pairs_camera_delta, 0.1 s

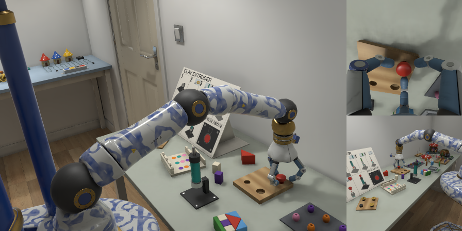R 359 215 1099, 9 91 40, 26 36 -89, 46, tips 0 -31 132, 27 16 133, -27 15 133. Base. Camera 1494, -9 -91 -40

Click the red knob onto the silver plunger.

position x=+0 y=+0 z=+0 grip=-2 thumb thumb_x=+0 thumb_y=+2 thumb_z=+0 index index_x=-2 index_y=-1 index_z=+0 middle middle_x=+2 middle_y=-1 middle_z=+0 | base forward=+0 left=+0 turn_left=+0.0
